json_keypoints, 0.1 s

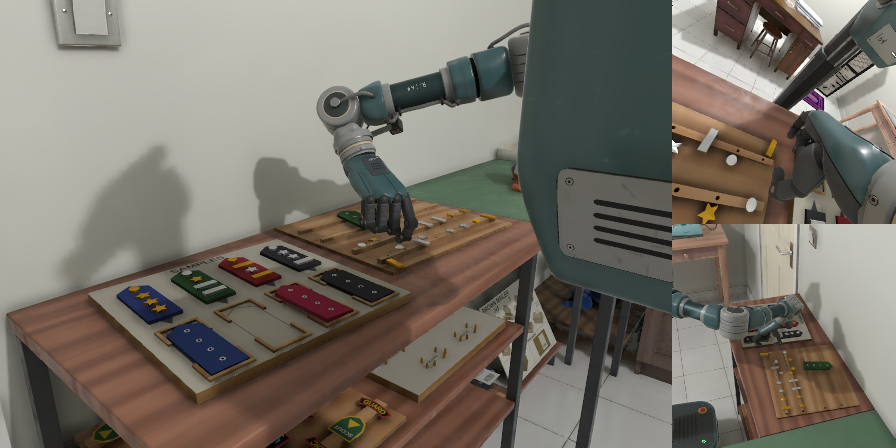R 477 -186 902, 0 -1 -100, -99 16 0, 32, tips 16 15 108, 16 79 109, 6 43 74, -10 40 66, -21 39 59. Base. Camera -37 399 1175, 70 -65 -30, -68 -73 -1
{"arm": {"points": [477.0, -184.8, 1022.2, 502.1, -190.2, 902.2, 451.2, -181.9, 902.2], "thumb": [15.9, 14.6, 108.1], "index": [15.7, 78.7, 108.5], "middle": [6.0, 43.5, 74.0], "ring": [-9.5, 40.5, 66.1], "little": [-21.4, 38.6, 59.1]}, "base": [0.0, 0.0, 0.000]}

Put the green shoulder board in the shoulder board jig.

{"arm": {"points": [489.8, -197.5, 1022.6, 515.4, -198.3, 902.5, 463.8, -198.9, 902.6], "thumb": [15.9, 14.5, 108.1], "index": [15.4, 78.7, 108.4], "middle": [6.0, 43.8, 73.3], "ring": [-9.5, 40.5, 66.2], "little": [-20.5, 38.7, 58.8]}, "base": [0.0, -0.1, 0.000]}
